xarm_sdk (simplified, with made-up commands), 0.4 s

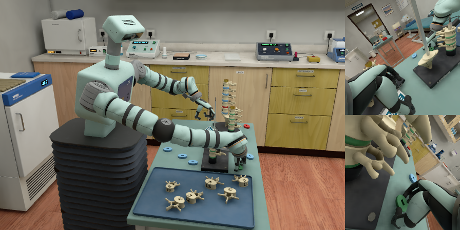R 668 -85 -3, -2 0 -100, 36 93 0, 15, tips 13 19 90, 14 57 90, 5 36 60. L 483 149 114, 0 -26 -96, -100 0 0, 26, tips 13 -13 91, 14 -66 92, 5 -37 62. Base. Camera 666 -1331 724, -21 91 -36, 97 22 -1
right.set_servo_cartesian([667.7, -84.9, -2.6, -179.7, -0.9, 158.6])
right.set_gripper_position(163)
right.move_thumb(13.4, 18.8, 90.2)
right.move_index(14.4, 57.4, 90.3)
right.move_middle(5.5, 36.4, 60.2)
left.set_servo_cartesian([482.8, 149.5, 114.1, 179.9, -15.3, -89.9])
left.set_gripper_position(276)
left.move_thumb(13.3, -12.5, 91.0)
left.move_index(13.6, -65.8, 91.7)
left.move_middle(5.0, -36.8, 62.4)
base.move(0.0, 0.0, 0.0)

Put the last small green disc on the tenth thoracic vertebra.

right.set_servo_cartesian([662.7, -83.2, 63.4, -179.7, 0.2, 151.2])
right.set_gripper_position(5)
right.move_thumb(14.4, 29.8, 87.2)
right.move_index(15.4, 48.4, 88.3)
right.move_middle(5.5, 36.4, 55.7)
left.set_servo_cartesian([482.7, 149.7, 114.2, 179.9, -15.3, -89.9])
left.set_gripper_position(280)
left.move_thumb(13.2, -12.4, 91.0)
left.move_index(14.2, -65.4, 91.8)
left.move_middle(5.0, -36.8, 62.6)
base.move(-0.1, -0.2, 0.0)
